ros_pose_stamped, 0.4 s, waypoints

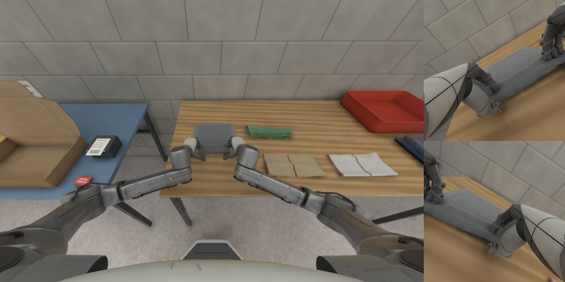R 610 -101 23, 25 14 -96, 97 0 26, 26, tips 15 30 134, 25 73 135, 6 72 135, -11 73 132. L 605 79 22, 25 -14 -96, -97 0 -26, 27, tips 15 -29 134, 25 -73 135, 7 -73 135, -11 -72 132. Base. Head 0 49. Camera 132 0 644, 66 0 -75, 0 -100 0
right_pose: {position: {x: 0.6100, y: -0.1008, z: 0.0231}, orientation: {x: 0.694, y: 0.705, z: 0.140, w: 0.042}}
right_gripper: {position: 0.0264}
right_thumb: {thumb_x: 0.0151, thumb_y: 0.0298, thumb_z: 0.1342}
right_index: {index_x: 0.0251, index_y: 0.0727, index_z: 0.1352}
right_middle: {middle_x: 0.0064, middle_y: 0.0722, middle_z: 0.1351}
right_ring: {ring_x: -0.0112, ring_y: 0.0727, ring_z: 0.1317}
left_pose: {position: {x: 0.6051, y: 0.0792, z: 0.0218}, orientation: {x: -0.691, y: 0.708, z: -0.142, w: 0.041}}
left_gripper: {position: 0.0273}
left_thumb: {thumb_x: 0.0151, thumb_y: -0.0291, thumb_z: 0.1338}
left_index: {index_x: 0.0251, index_y: -0.0727, index_z: 0.1355}
left_middle: {middle_x: 0.0067, middle_y: -0.0725, middle_z: 0.1348}
left_ring: {ring_x: -0.0113, ring_y: -0.0717, ring_z: 0.1317}
base: {forward: 0.0000, left: 0.0000, turn_left: 0.000}
head: {pan: 0.001, tilt: 0.848}

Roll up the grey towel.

right_pose: {position: {x: 0.6125, y: -0.1009, z: 0.0209}, orientation: {x: 0.693, y: 0.701, z: 0.159, w: 0.059}}
right_gripper: {position: 0.0140}
right_thumb: {thumb_x: 0.0166, thumb_y: 0.0364, thumb_z: 0.1341}
right_index: {index_x: 0.0251, index_y: 0.0664, index_z: 0.1353}
right_middle: {middle_x: 0.0065, middle_y: 0.0649, middle_z: 0.1353}
right_ring: {ring_x: -0.0112, ring_y: 0.0642, ring_z: 0.1309}
left_pose: {position: {x: 0.6081, y: 0.0788, z: 0.0190}, orientation: {x: -0.692, y: 0.701, z: -0.162, w: 0.057}}
left_gripper: {position: 0.0154}
left_thumb: {thumb_x: 0.0153, thumb_y: -0.0336, thumb_z: 0.1347}
left_index: {index_x: 0.0251, index_y: -0.0644, index_z: 0.1356}
left_middle: {middle_x: 0.0068, middle_y: -0.0653, middle_z: 0.1350}
left_ring: {ring_x: -0.0113, ring_y: -0.0627, ring_z: 0.1309}
base: {forward: 0.0001, left: 0.0000, turn_left: 0.000}
